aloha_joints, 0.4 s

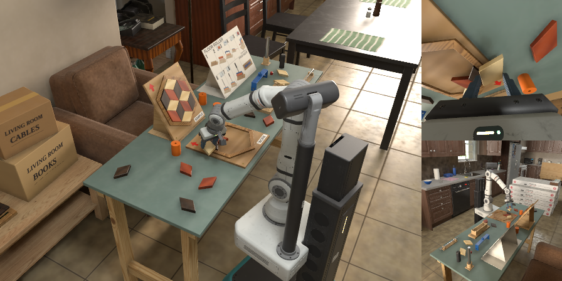R joints -9 -5 131 -18 34 40, 464 27 79, 38 -11 -92, 29 96 0, 50. Torso joints 302. Base. Camera -551 1069 1179, 56 -58 -60, -72 -69 0
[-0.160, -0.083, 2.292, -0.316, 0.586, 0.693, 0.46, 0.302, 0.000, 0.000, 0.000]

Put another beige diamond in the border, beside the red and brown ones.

[-0.006, -0.042, 2.268, -0.458, 0.663, 1.063, 0.37, 0.302, 0.000, 0.000, 0.000]
